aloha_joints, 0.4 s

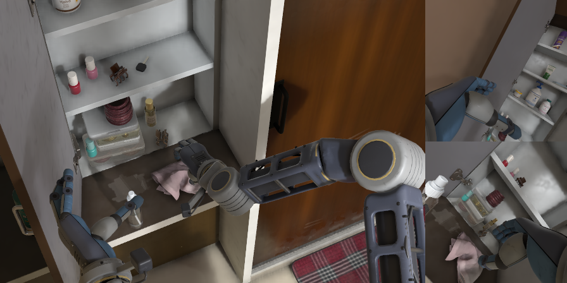R joints 21 65 53 105 27 -44 -63, 815 48 114, 37 9 -93, 90 22 38, 49, tips 12 8 104, 18 70 105, 3 70 105, -11 70 102. L joints 16 -38 -17 139 105 25 -39, 510 232 583, 84 -52 -13, -54 -83 -14, 81, tips 13 10 103, 18 -89 104, 3 -89 105, -11 -90 102. Torso joints 329. Camera -8 227 1404, 55 -16 -82, -27 -96 1
[0.275, -0.659, -0.296, 2.429, 1.830, 0.433, -0.680, 1.00, 0.013, 0.010, 0.103, 0.018, -0.089, 0.104, 0.003, -0.089, 0.105, -0.011, -0.090, 0.102, 0.363, 1.127, 0.920, 1.828, 0.468, -0.772, -1.102, 0.61, 0.012, 0.008, 0.104, 0.018, 0.070, 0.105, 0.003, 0.070, 0.105, -0.011, 0.070, 0.102, 0.329]

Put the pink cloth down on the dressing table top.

[0.275, -0.659, -0.295, 2.429, 1.830, 0.433, -0.680, 1.00, 0.013, 0.010, 0.103, 0.018, -0.089, 0.104, 0.003, -0.089, 0.105, -0.011, -0.090, 0.102, 0.372, 1.107, 0.925, 1.859, 0.475, -0.781, -1.092, 0.61, 0.012, 0.008, 0.104, 0.018, 0.070, 0.105, 0.003, 0.070, 0.105, -0.011, 0.070, 0.102, 0.329]
